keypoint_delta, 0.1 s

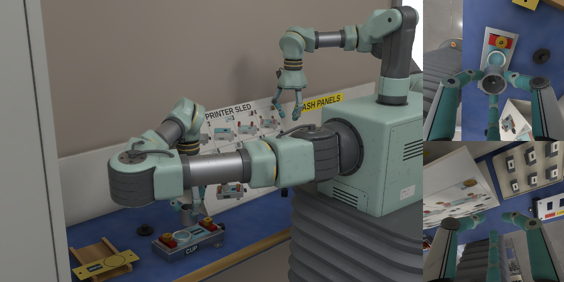R 256 451 1600, 0 100 0, 99 0 -16, 35, tips 0 -25 146, 22 12 147, -22 13 147. L -60 565 1147, 0 100 0, -99 0 14, 40, tips 0 29 146, 25 -13 146, -24 -13 146. Base. Camera 672, 0 32 95, 100 1 0

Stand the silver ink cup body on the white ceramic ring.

R500500500505500500496500501t500500500i500500500m501500499 L480513486512500498483501501t500488496i482509492m517509493 B500500500
